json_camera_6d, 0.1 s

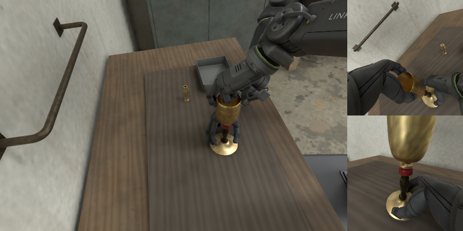R 148 73 653, 9 98 20, -99 11 -8, 47, tips 19 10 104, 20 66 105, 8 73 104, -8 34 51, -18 34 47. L 132 -36 532, 11 66 75, 99 -3 -12, 47, tips 15 -10 105, 20 -69 105, 5 -71 105, -9 -36 47, -18 -35 43. Camera 1316, -10 -66 -74
{"right": {"position": [0.148, 0.073, 0.653], "rotation": [0.103, 0.191, -0.976, -0.991, 0.107, -0.084], "gripper": 0.047, "thumb": [0.019, 0.010, 0.104], "index": [0.020, 0.066, 0.105], "middle": [0.008, 0.073, 0.104], "ring": [-0.008, 0.034, 0.051], "little": [-0.018, 0.034, 0.047]}, "left": {"position": [0.132, -0.036, 0.532], "rotation": [0.054, -0.754, 0.655, 0.993, -0.030, -0.117], "gripper": 0.047, "thumb": [0.015, -0.010, 0.105], "index": [0.020, -0.069, 0.105], "middle": [0.005, -0.071, 0.105], "ring": [-0.009, -0.036, 0.047], "little": [-0.018, -0.035, 0.043]}}

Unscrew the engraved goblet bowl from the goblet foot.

{"right": {"position": [0.150, 0.079, 0.660], "rotation": [0.095, 0.200, -0.975, -0.991, 0.115, -0.072], "gripper": 0.032, "thumb": [0.013, 0.015, 0.104], "index": [0.020, 0.067, 0.105], "middle": [0.005, 0.067, 0.105], "ring": [-0.008, 0.035, 0.049], "little": [-0.018, 0.034, 0.046]}, "left": {"position": [0.132, -0.034, 0.532], "rotation": [-0.471, -0.621, 0.627, 0.875, -0.416, 0.247], "gripper": 0.033, "thumb": [0.015, -0.019, 0.104], "index": [0.019, -0.064, 0.104], "middle": [0.005, -0.065, 0.104], "ring": [-0.009, -0.035, 0.047], "little": [-0.018, -0.034, 0.043]}}
